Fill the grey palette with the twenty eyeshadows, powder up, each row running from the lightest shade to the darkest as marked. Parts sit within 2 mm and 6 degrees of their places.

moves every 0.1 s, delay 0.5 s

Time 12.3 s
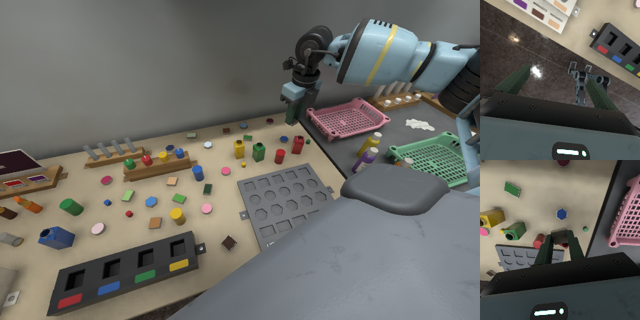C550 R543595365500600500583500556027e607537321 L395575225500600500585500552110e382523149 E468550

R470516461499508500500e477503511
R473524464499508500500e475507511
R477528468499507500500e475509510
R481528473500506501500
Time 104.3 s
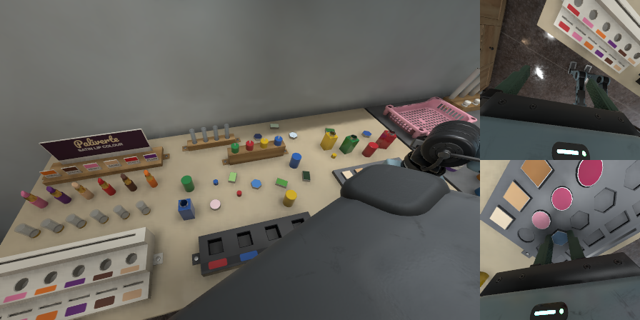C550 R603617310500600500596500471033e646541251 L395574225500600500585500552110e382523149 E468550

R496486502
R488481506500498500500
R476479512500495500500
R465480517500493500500e498505537
R458483520500492500500e493507549
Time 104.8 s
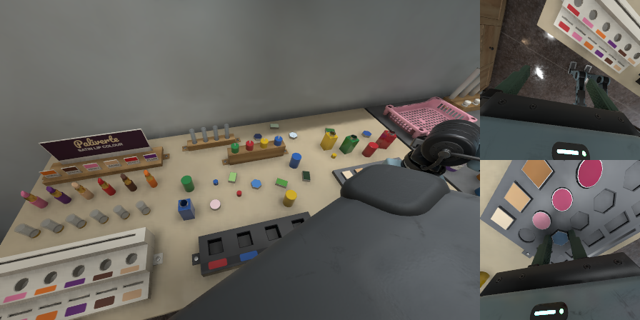C550 R603616310500600500596500471033e646540251 L395574225500600500585500552110e382523149 E468550

R453486521500492500500e488504557
R451487519500491500500e482501559
R450487517500491500500e479501558
R450487514500491500500
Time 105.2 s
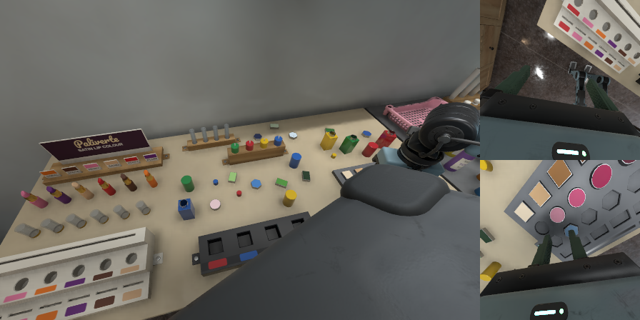C550 R594608315500600500597500477033e646541260 L395574225500600500585500552110e382523149 E468550

R449488511500491501500
R449490507499492501500
R448494504500492500500
R447499501500491500500
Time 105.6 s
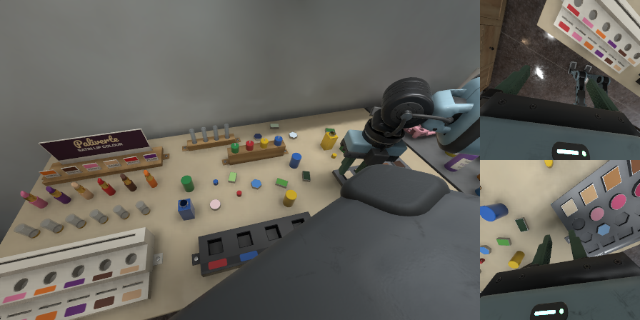C550 R573601324501600500599499490033e639542285 L395574225500600500585500552110e382523149 E468550

R448506498500491500500
R449512495500491500500e456500535
R451517494500491501500
R454519493500492501500
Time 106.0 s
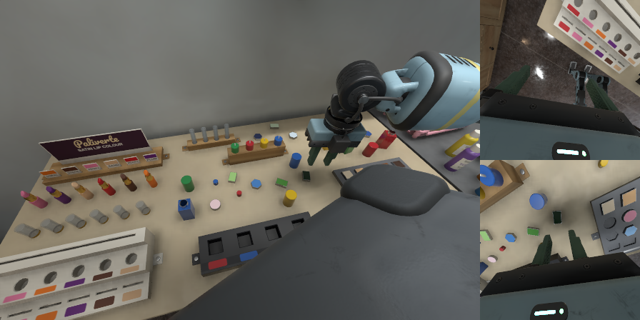C550 R550597328500600500600500503033e624541307 L395574225500600500585500552110e382523149 E468550

R462520493500494500500
R473517495500496500500
R484512498500497501500
R494507499
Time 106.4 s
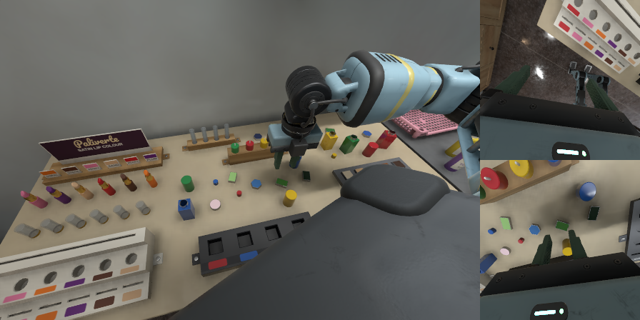C550 R529602326500600500599500516033e605542322 L395574225500600500585500552110e382523149 E468550

R499503500
hold
hold
hold
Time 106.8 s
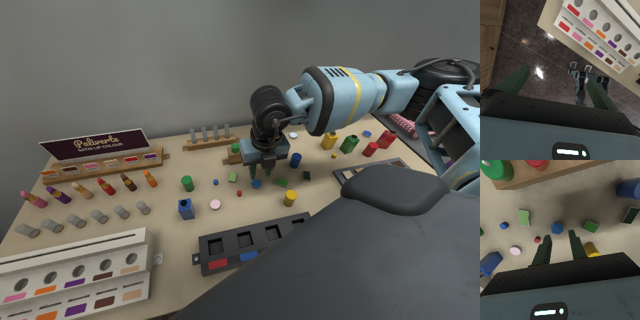C550 R516609324500600499597500523033e592545328 L395574225500600500585500552110e382523149 E468550

R500503500500500500507
R500508500
R500512499
R500514500
R500514500
R500513500
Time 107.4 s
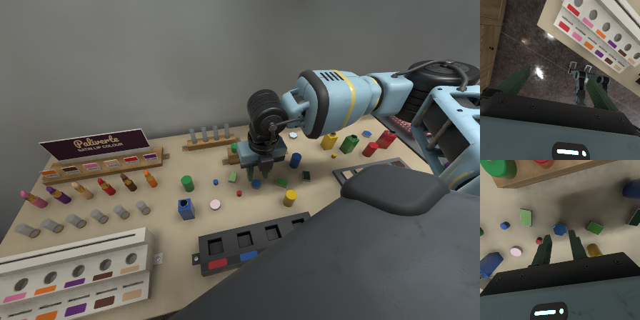C550 R516610324500600500597500524033e592546329 L395574225500600500585500552110e382523149 E468550

R500509500e498501500
R500506500e497498501
Re499500500
hold
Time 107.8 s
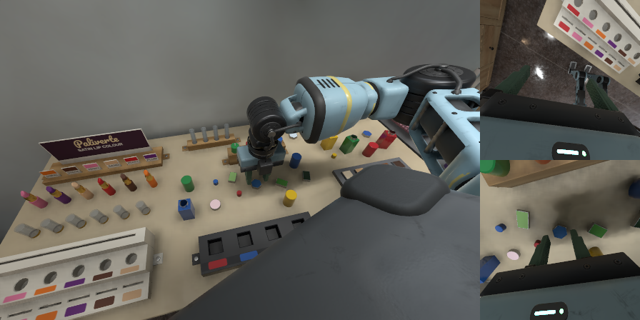C550 R516615324500600500597500524040e592549329 L395574225500600500585500552110e382523149 E468550

hold
R500501500
R500500500500500500485
R500500500
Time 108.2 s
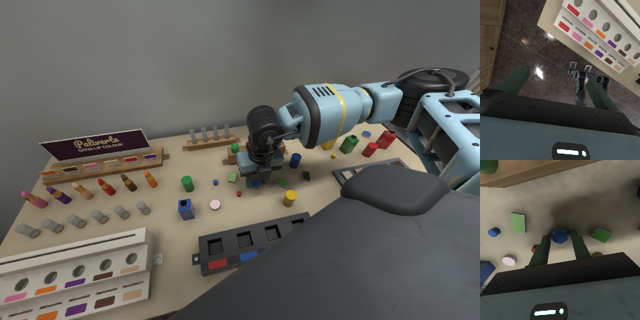C550 R516619324500600499597500524040e591549329 L395574225500600500585500552110e382523149 E468550

hold
hold
hold
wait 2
R500499500
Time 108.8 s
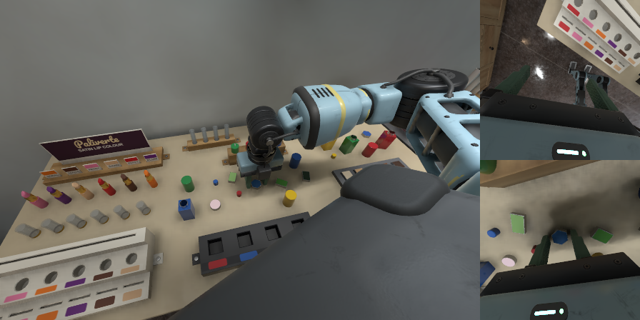C550 R516620324500600500597500524040e591550329 L395574225500600500585500552110e382523149 E468550

R500496500
R503489500500499500500
R508481500500498500500
R519474501501497500500
R529471501501495500500
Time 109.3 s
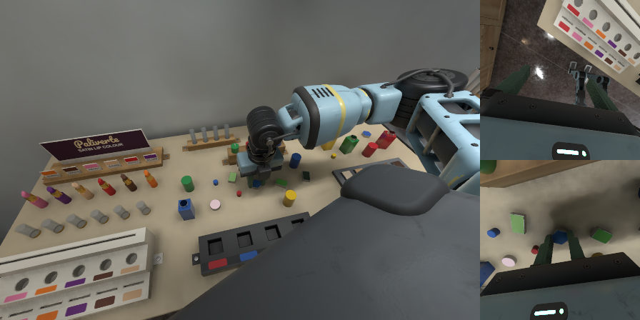C550 R516619324500600500597500524028e591550329 L395574225500600500585500552110e382523149 E468550

R540474501500494500500
R547480501499493500500
R550488501500492500500
R552496500500492499500
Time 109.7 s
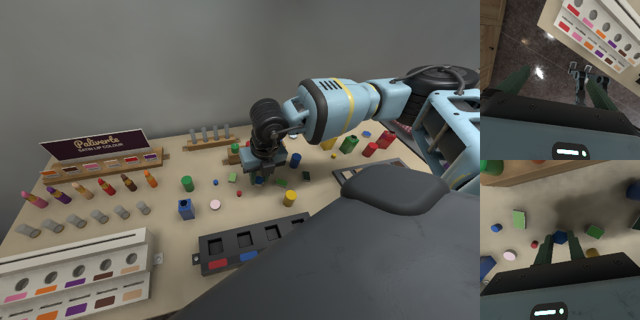C550 R520612324500600500597500526028e596546327 L395574225500600500585500552110e382523149 E468550

R553501499500493499500
R553503498500493500500
R553504497500492500500
R553504495500492499500e533501448 Le500500500
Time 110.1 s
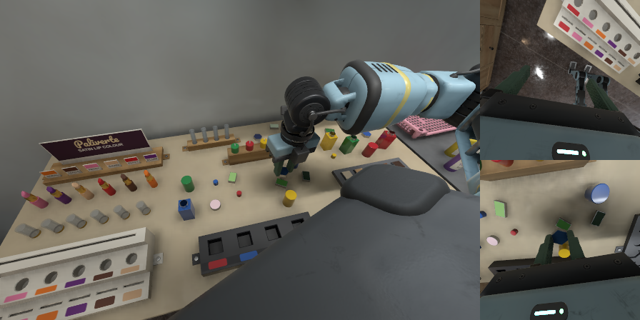C550 R538603325499600500593501536028e615543315 L395574225500600500585500552110e382523149 E468550

R554504494500492499500
R553504493501492500500
R553504491501492500500
R553504489500492499500
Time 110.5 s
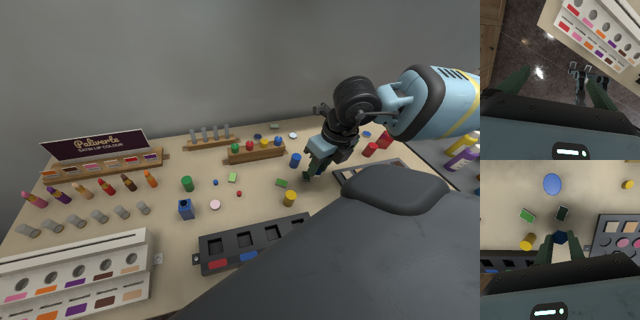C550 R561604323499600500589501546028e633542296 L395574225500600500585500552110e382523149 E468550

R552505489500493499500e510498447
R551505488500493499500e505498452
R546506488500493500500e502497458
R540507490500494500500e500496467
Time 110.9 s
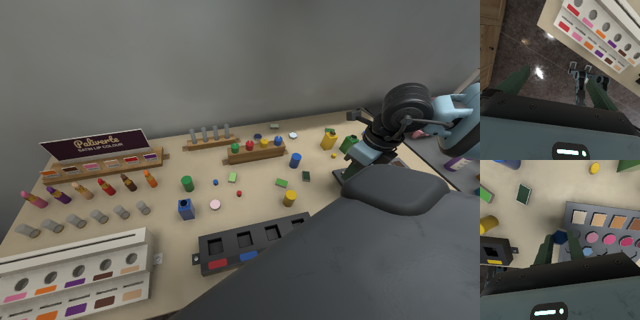C550 R585605320499600500583500556028e644541271 L395574225500600500585500552110e382523149 E468550

R527508493500496499500e500499478
R515507497500497499500
R506506499
R502505500
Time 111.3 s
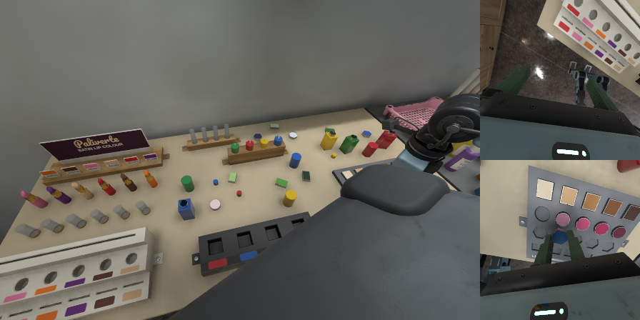C550 R606607314500600500576500565028e646540250 L395574225500600500585500552110e382523149 E468550

R500503500
hold
hold
hold
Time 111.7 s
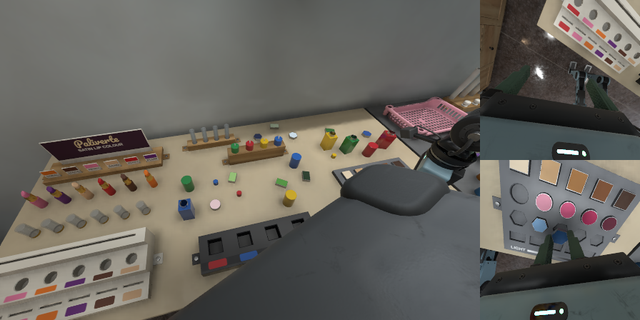C550 R614610312500600500573500568028e646540244 L395574225500600500585500552110e382523149 E468550

R499505501
R499511501
R500513500
R500511500
R500508500
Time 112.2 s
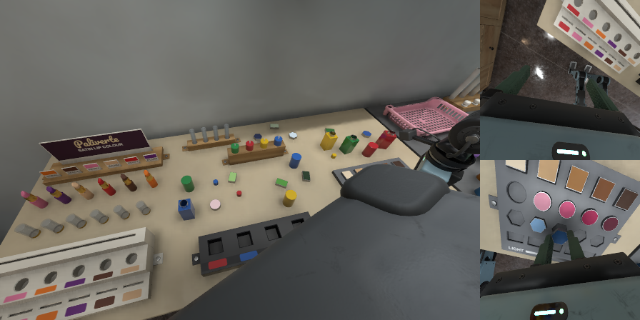C550 R614611312500600500573500568028e646540244 L395574225500600500585500552110e382523149 E468550

R500505500
hold
hold
R500501500500500500510
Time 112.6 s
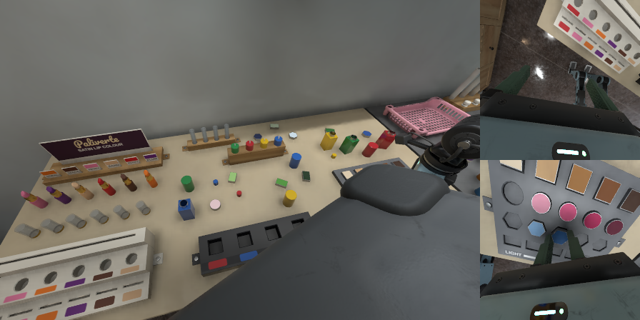C550 R614616312500600500573500568028e646540246 L395574225500600500585500552110e382523149 E468550

R500501500500500500505
hold
hold
hold
R500499500
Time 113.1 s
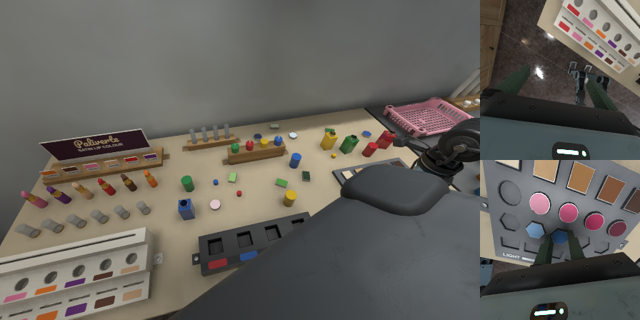C550 R614617312500600500573500568028e646540246 L395574225500600500585500552110e382523149 E468550

R500496501e500503498
R500489503500501500500e500504498
R501481507500502501500
R503475517500503500500
R504473527500505500500
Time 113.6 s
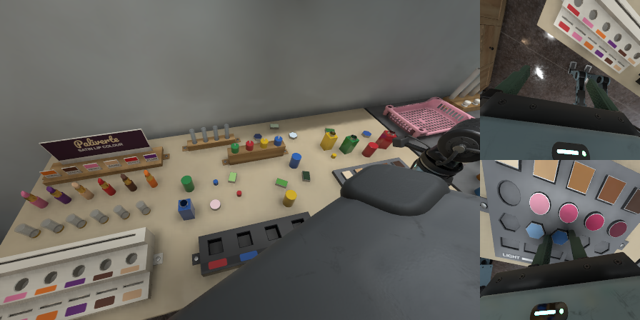C550 R614617312500600500573500568033e646540246 L395574225500600500585500552110e382523149 E468550

R505473536500507500500
R507475542500509500500e498502535
R507479546500509500500e496504540
R507482547500509500500e494502540
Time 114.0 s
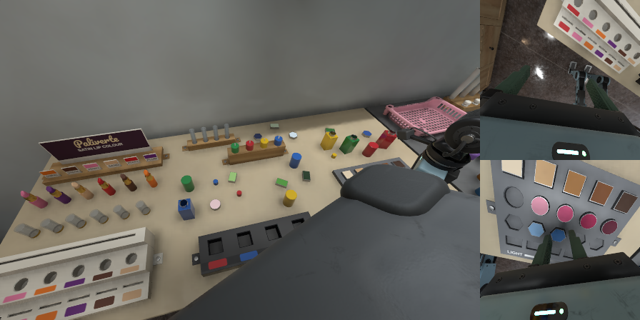C550 R615610316500600500575500566033e646540248 L395574225500600500585500552110e382523149 E468550

R508488549500509500500e491499542
R508494550500509500500e488500544
R508498551501509500500e486503543
R508500551501509500500
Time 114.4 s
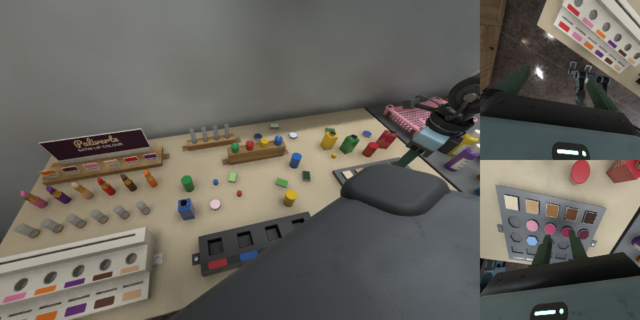C550 R618599333500600500582500557033e646540262 L395574225500600500585500552110e382523149 E468550

R508503549500509499500
R507508546500508499500
R506518538501508499500
R506527528501508499500
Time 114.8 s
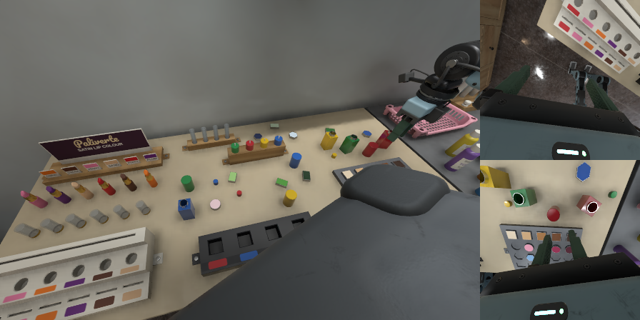C550 R621596355499600500589501545033e641541280 L395574225500600500585500552110e382523149 E468550

R504529517501506499500
R502525509501504500500
R501516503
R501507501
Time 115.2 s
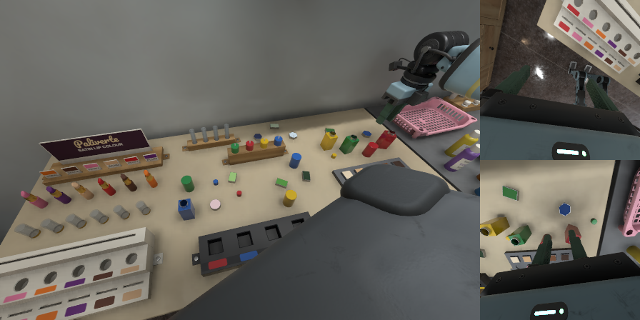C550 R624599374500600499594501533033e632541298 L395574225500600500585500552110e382523149 E468550

hold
hold
hold
R500504500500500500507
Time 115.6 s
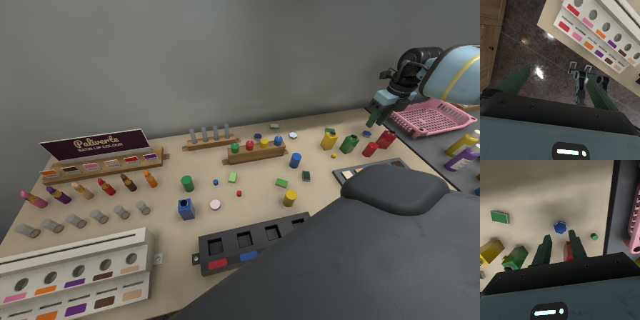C550 R625610379500600500596500527033e628543303 L395574225500600500585500552110e382523149 E468550

R500509500500501500500
R500513500
R500514499
R500514500
R500513500
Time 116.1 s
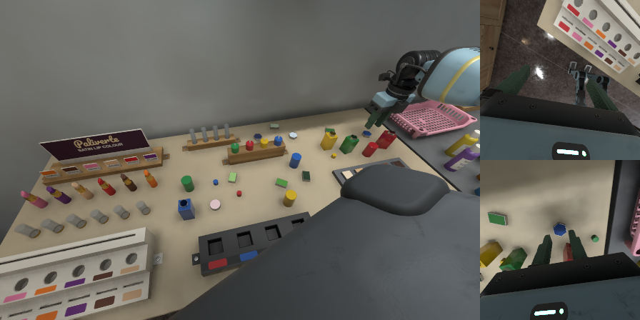C550 R625611379500600500596500527040e628543303 L395574225500600500585500552110e382523149 E468550

R499510500
R499507500
R500503500
hold
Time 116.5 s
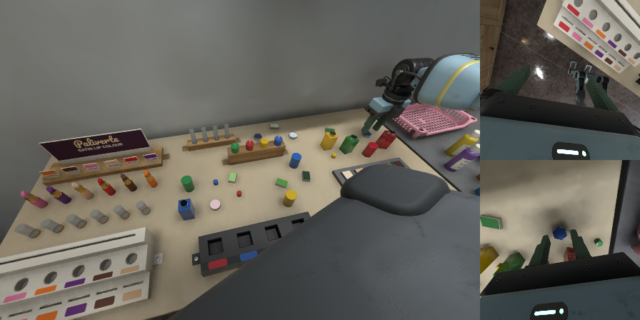C550 R625616379500600500597500526040e627544304 L395574225500600500585500552110e382523149 E468550

hold
hold
R500500500500500500485
hold
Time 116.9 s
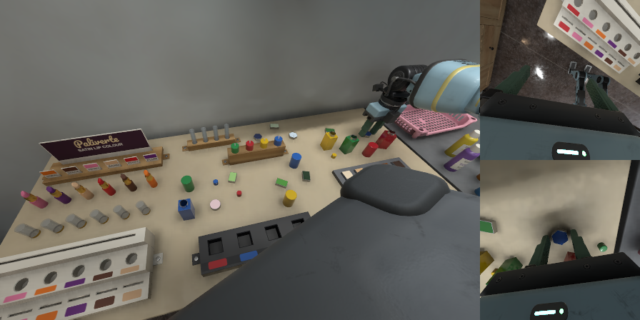C550 R625620379500600500597500526040e627545304 L395574225500600500585500552110e382523149 E468550

hold
hold
R500499500
R500498500
R500492500
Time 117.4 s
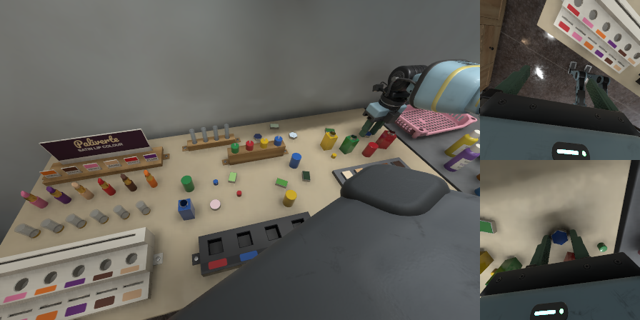C550 R625619379500600500597500526028e627545304 L395574225500600500585500552110e382523149 E468550

R500481499500499500500
R500469497500497500500
R500458494500495500500
R500455488500493500500
R501460478500492500500
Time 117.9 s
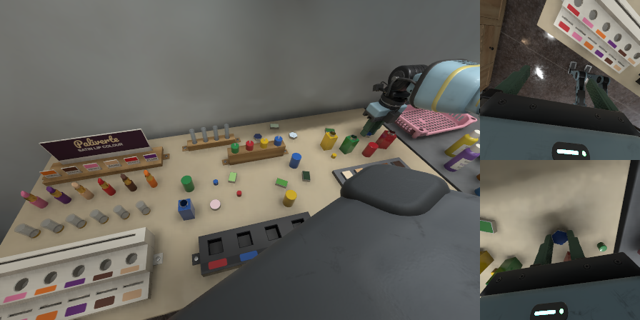C550 R625619379500600500597500526028e627544304 L395574225500600500585500552110e382523149 E468550

R501472466500491499500
R501485455499491499500e523500461
R501495449499491500500e522502456
R501501446499490501500e520501452
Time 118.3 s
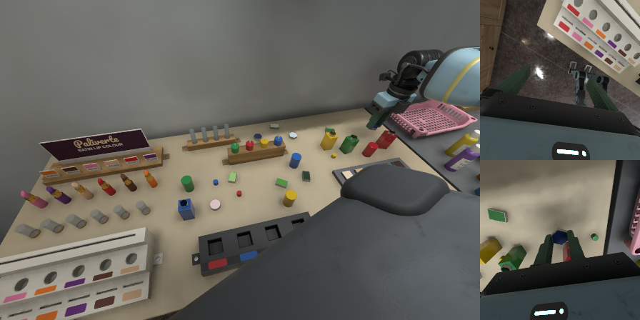C550 R625604377500600500595500531028e631542299 L395574225500600500585500552110e382523149 E468550

R501506445500490501500e517499450
R500512446500491500500e513501451
R500518448499491500500e509501453
R500523450499490500500e506501454
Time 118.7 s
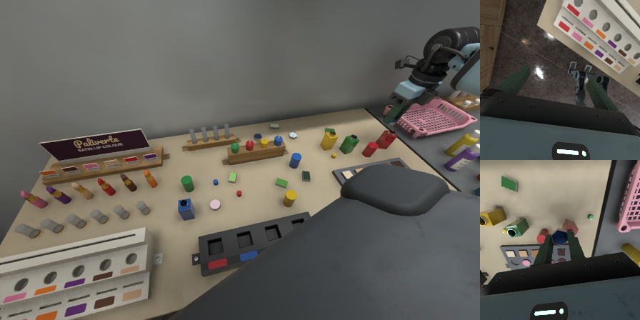C550 R625593361501600500590499543028e640540283 L395574225500600500585500552110e382523149 E468550

R500524453499491501500e504501454
R500523457500492501500e501499459
R500521466500494500500e499499469
R500516479499496500500e499500482
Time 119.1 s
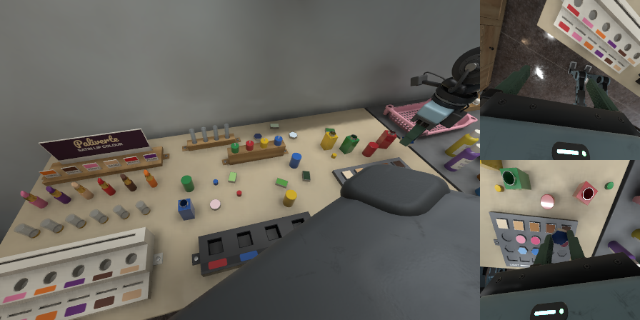C550 R625596338501600501583499556028e646541261 L395574225500600500585500552110e382523149 E468550

R500511490e499503493
R501508497e500502497
R501504499
R500502500
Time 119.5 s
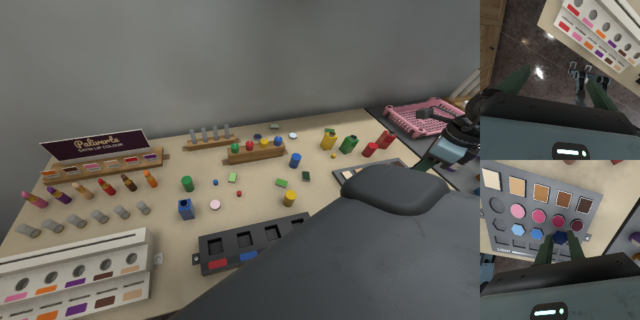C550 R625607319500600500575500566028e646541244 L395574225500600500585500552110e382523149 E468550

hold
hold
hold
R500505500
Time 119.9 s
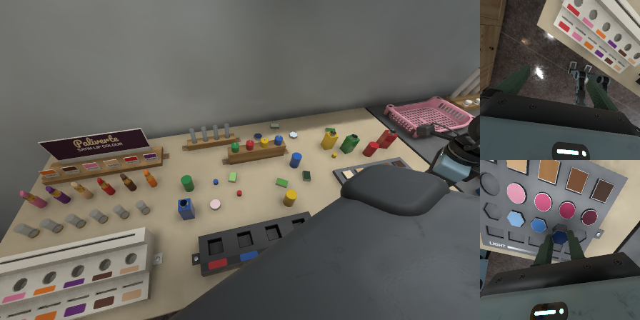C550 R625611315500600500573500568028e646541242 L395573225500600500585500552110e382523149 E468550

R500510500
R500512500
R500511500
R500508500
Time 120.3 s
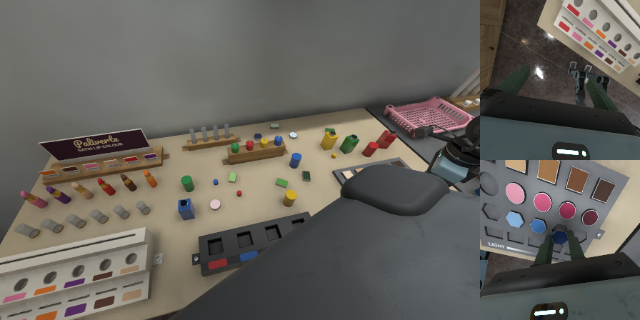C550 R625611315500600500573500568028e646541242 L395574225500600500585500552110e382523149 E468550

R500505500
R500503500
hold
hold
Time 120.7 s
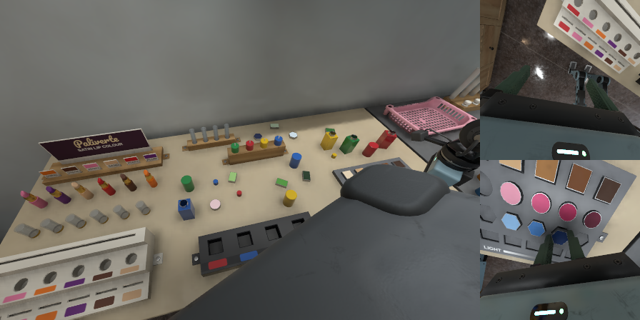C550 R625616315500600499573500568028e646541243 L395574225500600500585500552110e382523149 E468550

R500500500500500500505
hold
hold
hold
